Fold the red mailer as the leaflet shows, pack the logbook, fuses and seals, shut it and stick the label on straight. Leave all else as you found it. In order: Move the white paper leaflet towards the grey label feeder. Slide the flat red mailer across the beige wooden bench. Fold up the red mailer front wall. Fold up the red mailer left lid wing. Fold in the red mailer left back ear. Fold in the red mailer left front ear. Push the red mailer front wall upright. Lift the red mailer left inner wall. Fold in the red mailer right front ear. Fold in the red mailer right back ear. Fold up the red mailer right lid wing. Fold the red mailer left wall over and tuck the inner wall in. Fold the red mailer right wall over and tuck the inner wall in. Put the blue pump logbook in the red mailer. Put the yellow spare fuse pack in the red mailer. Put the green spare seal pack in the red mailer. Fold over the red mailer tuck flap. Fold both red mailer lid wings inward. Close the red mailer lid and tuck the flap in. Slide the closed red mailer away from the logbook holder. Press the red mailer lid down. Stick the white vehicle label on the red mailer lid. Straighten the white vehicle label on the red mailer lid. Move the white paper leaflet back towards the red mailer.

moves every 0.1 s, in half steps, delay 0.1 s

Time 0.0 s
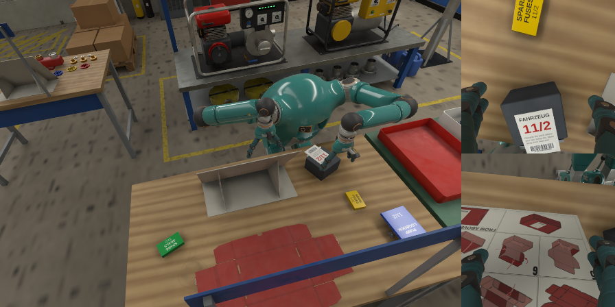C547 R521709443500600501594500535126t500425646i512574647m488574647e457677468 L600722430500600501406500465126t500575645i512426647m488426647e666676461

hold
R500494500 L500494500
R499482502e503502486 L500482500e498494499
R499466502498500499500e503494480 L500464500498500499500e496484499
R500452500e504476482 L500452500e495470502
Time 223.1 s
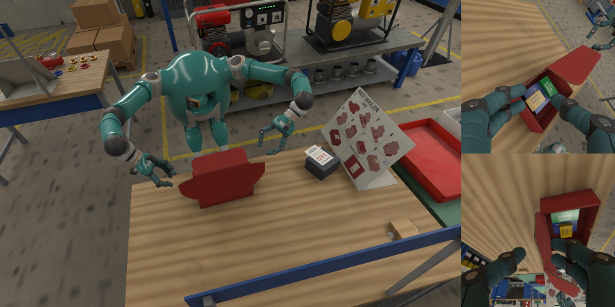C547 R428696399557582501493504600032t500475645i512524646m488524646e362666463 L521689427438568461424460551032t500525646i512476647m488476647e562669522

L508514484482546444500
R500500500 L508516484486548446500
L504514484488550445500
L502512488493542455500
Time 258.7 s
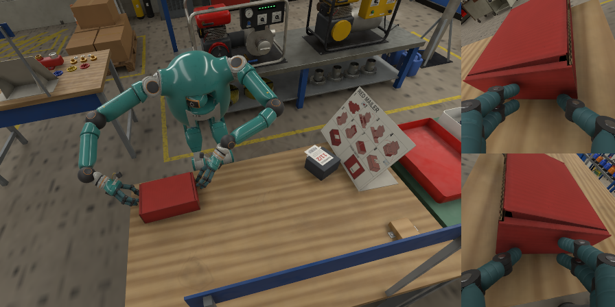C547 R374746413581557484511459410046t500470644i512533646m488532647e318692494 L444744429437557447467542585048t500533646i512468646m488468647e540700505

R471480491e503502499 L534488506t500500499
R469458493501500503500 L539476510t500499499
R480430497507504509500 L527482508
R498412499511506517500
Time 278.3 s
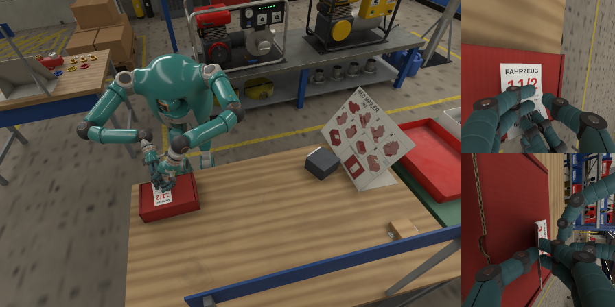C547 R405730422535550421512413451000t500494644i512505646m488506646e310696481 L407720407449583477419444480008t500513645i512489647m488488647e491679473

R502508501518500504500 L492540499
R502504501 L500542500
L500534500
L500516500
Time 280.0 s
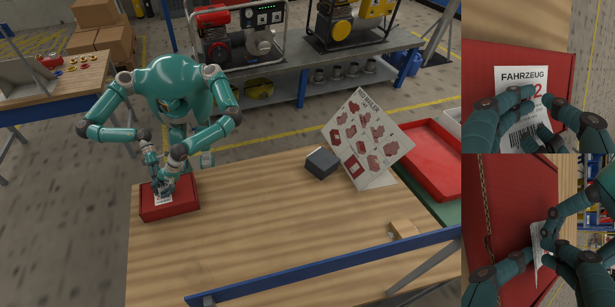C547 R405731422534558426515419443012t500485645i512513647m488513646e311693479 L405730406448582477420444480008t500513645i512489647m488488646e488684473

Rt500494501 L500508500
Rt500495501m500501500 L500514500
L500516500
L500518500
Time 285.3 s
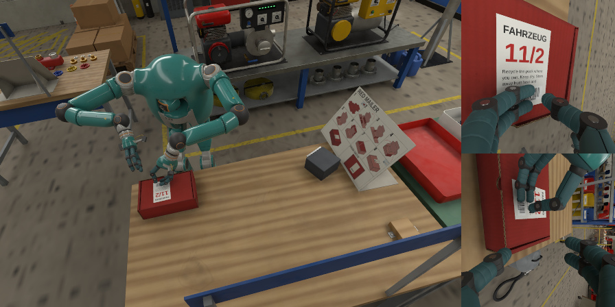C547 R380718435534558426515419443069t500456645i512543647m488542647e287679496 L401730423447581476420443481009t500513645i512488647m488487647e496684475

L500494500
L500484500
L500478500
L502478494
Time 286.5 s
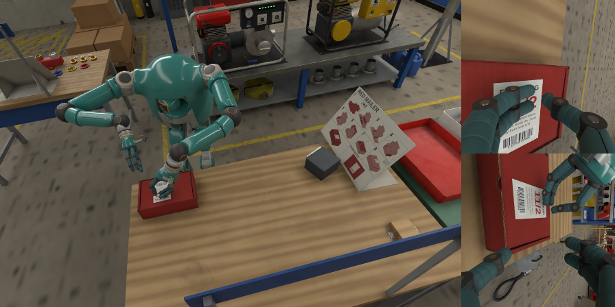C547 R380718435534558426515419443069t500456645i512543647m488542647e287679496 L405728404447581476420443481008t500513645i512488647m488488647e487684472

L500514500
hold
L500494500
L500484500
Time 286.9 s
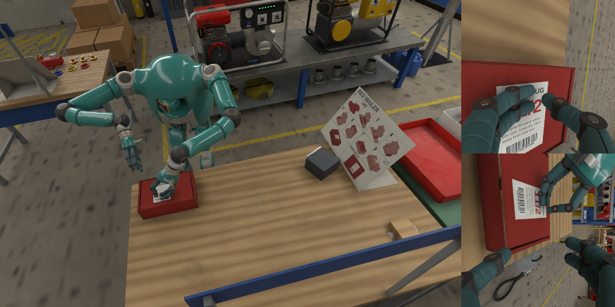C547 R380718435534558426515419443069t500456645i512543647m488542647e287679496 L405730404447581476420443481008t500513645i512488647m488489646e487685472

L500476500
L502478501
L500488500
hold
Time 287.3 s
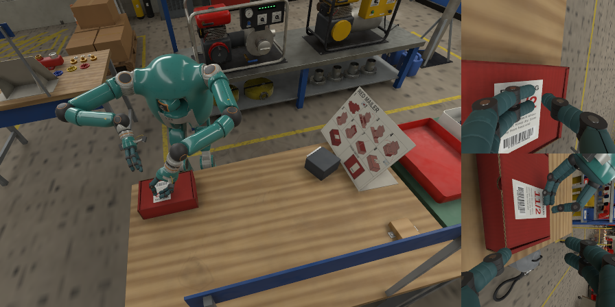C547 R380718435534558426515419443069t500456645i512543647m488542647e287679496 L405726404447581476420443481008t500513645i512488647m488488646e487683472

hold
L500500500
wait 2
R499500502
R499500504
R499500504
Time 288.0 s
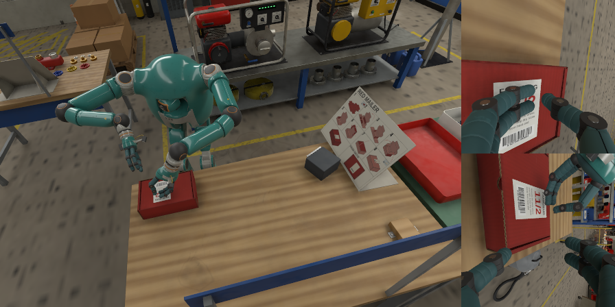C547 R380718435534558426515419443069t500456645i512543647m488542647e287679496 L405726404447581476420443481008t500513645i512488647m488488646e487683472

hold
hold
L519472511t500502500i500498500m500498500
L542444526t500510500i500490500m500489500
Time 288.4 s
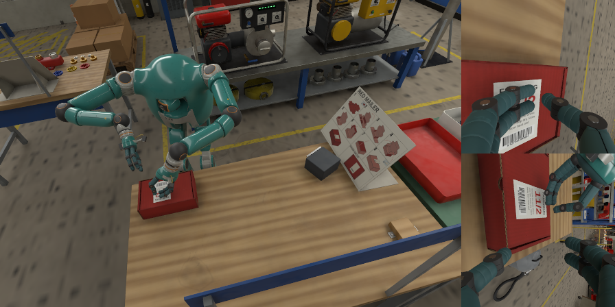C547 R380718435534558426515419443069t500456645i512543647m488542647e287679496 L405726405447582476420443481008t500513645i512488646m488488646e487683472

R502498501 L568442542t500518500i500482500m500481500
L584460555t500524500i500477500m500477500
L597466561t500522500i500478500m500478500
L598464564t500514500i500485500e600472565
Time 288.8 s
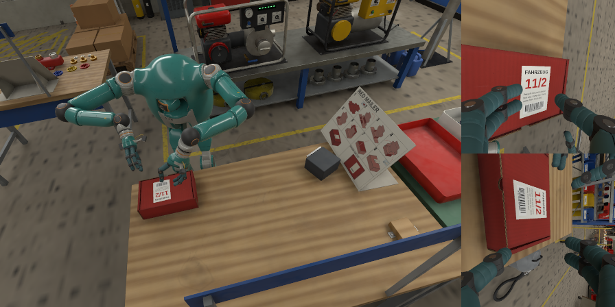C547 R380718435534558426515419443069t500456645i512543647m488542647e287679496 L423713416447581475420443481056t500538646i512465647m488465647e508677481

L600464565
L593466560
L557480536
L519494511
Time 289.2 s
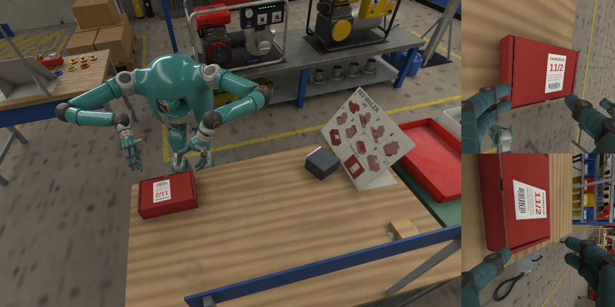C547 R380717435534558426515419443069t500456645i512543647m488542647e287679496 L441707427447581475421442481069t500544646i512457647m488457647e522672493

hold
hold
hold
B502503502
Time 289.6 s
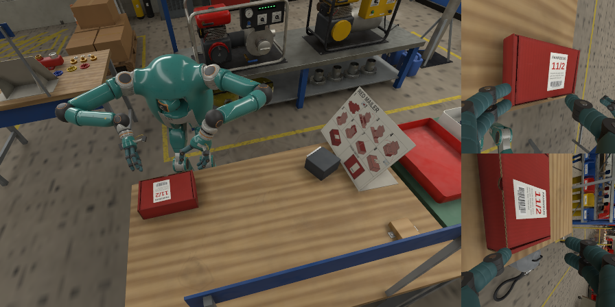C547 R380718435534558426515419443069t500456645i512543647m488542647e287679496 L441707428447581476420443481070t500544646i512457647m488457647e524672494

B504507505
L503502499 B507511508
B511515511
B514520515
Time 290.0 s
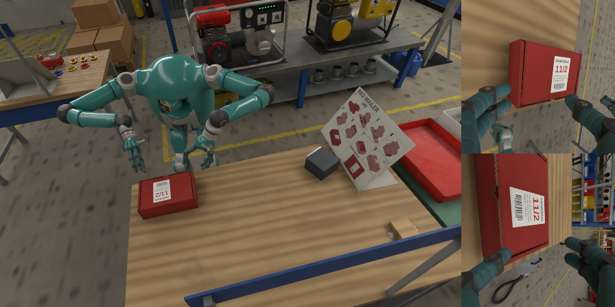C547 R386718433535558427516419443069t500456645i512543647m488542647e291679493 L447707426448581475421443479070t500544646i512457647m488457647e527672494

B516524518
B518527520
B520530522
B522533525
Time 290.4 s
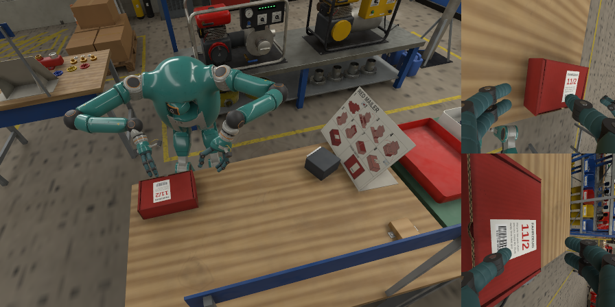C547 R404718425539558429519419444069t500456645i512543647m488542647e304679480 L466707422449581472422443475070t500544646i512457647m488457647e541672494

B523535526
B524537527
B525539528
B526539529
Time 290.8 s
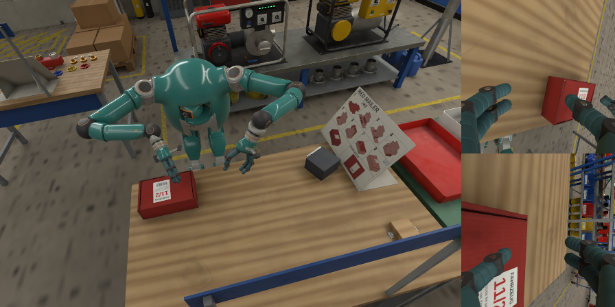C547 R431718415545558432523419446069t500456645i512543647m488542647e327679463 L493707417451581468424443469070t500544646i512457647m488457647e561672495

B526538529
B525538528
B524537528
B523535526
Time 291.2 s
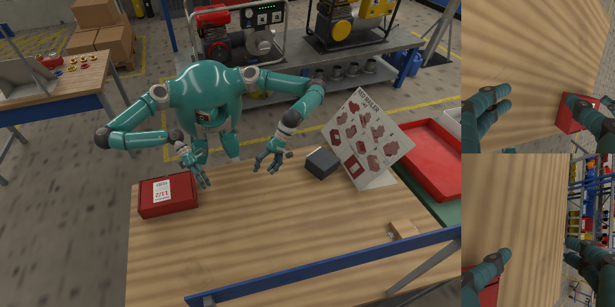C547 R461718407550558436528419448069t500456645i512543647m488542647e353679446 L522707414454581464427443462070t500544646i512457647m488457647e584672498

B522533525
B520530522
B518527520
B516523517
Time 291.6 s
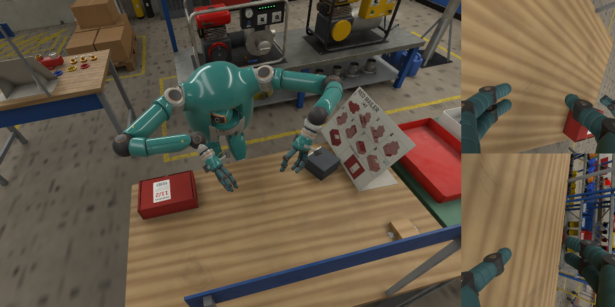C547 R487718402555558440531419450069t500456645i512543647m488542647e377679433 L547707414457581461430442457070t500544646i512457647m488457647e603672502

B513520515
B510515512
B508511508
B505506505
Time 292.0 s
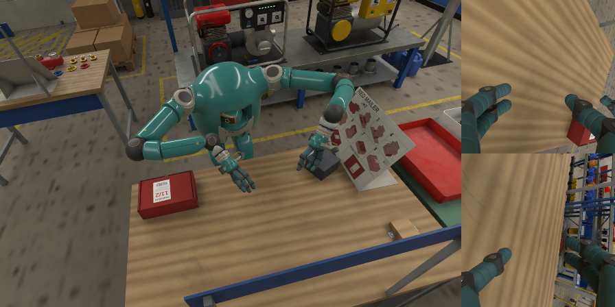C547 R502718401557558442534419452069t500456645i512543647m488542647e392679426 L562707415458581459432442454070t500544646i512457647m488457647e615672505

hold
hold
hold
hold
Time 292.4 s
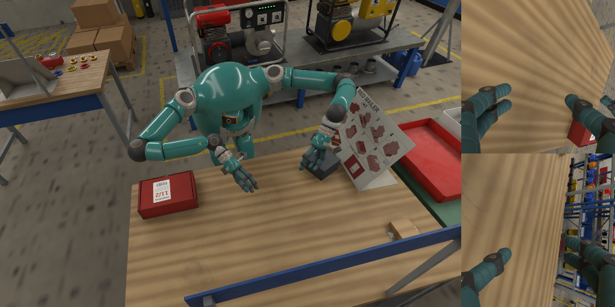C547 R503718400558558443534419452069t500456645i512543647m488542647e395679424 L563707415459581459432443454070t500544646i512457647m488457647e617672506

hold
R470496493504504501500 L529476519498502495500t500494500i500506500m500506500
R439492486508508501500 L558450540495502490500t500492500i500507500m500507500
R425490485509510499500 L569436549492502488500t500493499i500505499
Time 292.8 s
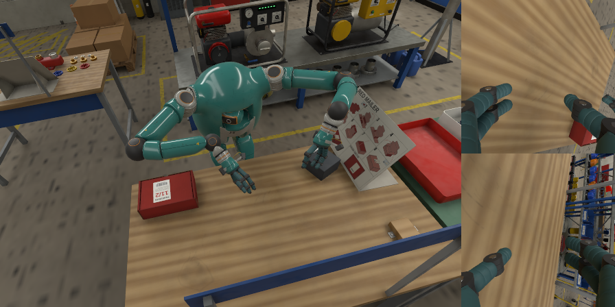C547 R497717398556560443533421449069t500456645i512543647m488542647e390676427 L569702418461582458430444456061t500539646i512461647m488461647e619669511

R425492485508510501500 L569440549493504489500t500498500i500503500
R426492481510510502500 L571442545496504488500t500495500i500505500m500505500
R428492482510510502500 L569440545496502488500m500505500
R428492482510512502500 L570438547493502489500t500497500i500502500m500502500
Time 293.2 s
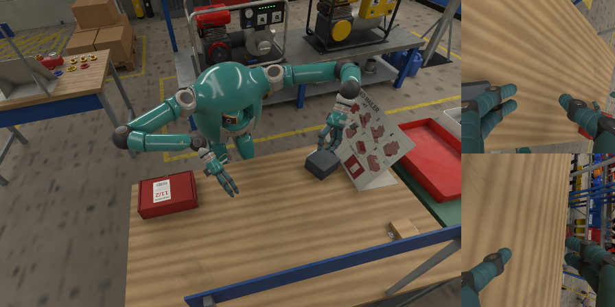C547 R483716395552564443529424442069t500456645i512543647m488542647e380670435 L583691427467583455425448459052t500535646i512466647m488466647e621664521

R427492484510512502500 L570442547493504489500t500488497i500509498m500509498
R427492484508510501500 L570446547494504487500t500499500i500502500m500502500
R428492482508510501500 L572450548494502487500
R427490484510510502500 L577456552494502487500
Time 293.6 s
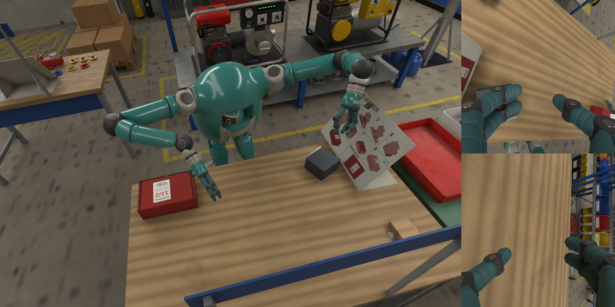C547 R467714391546568443525428435069t500456645i512543647m488542647e370662446 L598678438473583452420453464041t500529645i512471646m488471646e621658533

R427490484510510502500 L579466553494504487500
R427492484510510502500 L580478555492504486500
R428494482510510502500 L584488556492502486500
R427492484508510501500 L585492557493502485500
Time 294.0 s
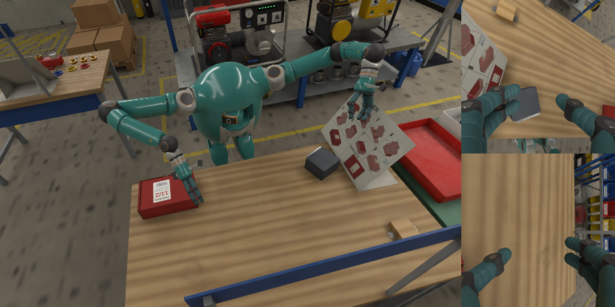C547 R451712387541573445521434428069t500456645i512543647m488542647e365655457 L615671449480583447415459468045t500532645i512469646m488470647e620654546

R427492484508510501500 L584496556493504485500
R427492484510512502500 L584498556492504486500
R429492484510512502500e491490529 L584500556492504486500e482488542
R429492484510510502500 L584508555493504485500
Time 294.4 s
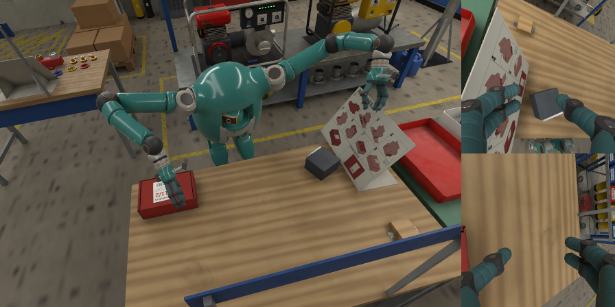C547 R435711384536577447515439422069t500456645i512543647m488542647e362649466 L634670462487581443410466473045t500532645i512469646m488470647e615649559

R428492482511510500500 L581520553492504486500
R428492482510510502500 L577538552494502487500
R433494484508510501500 L568548546496502488500
R459494491 L541534528
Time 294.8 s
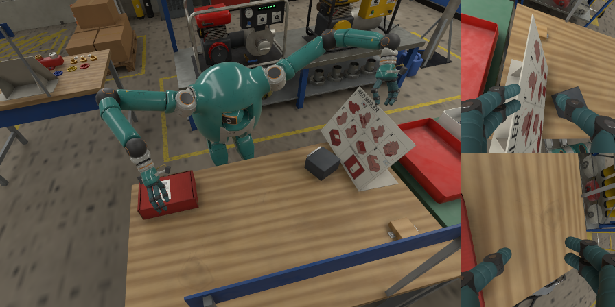C547 R420709380531581450510445417069t500456645i512543647m488542647e361648471 L651676473493579439406474477045t500532645i512469646m488470647e612647566

R484498496502502501500 L515512510499500497500
hold
hold
hold
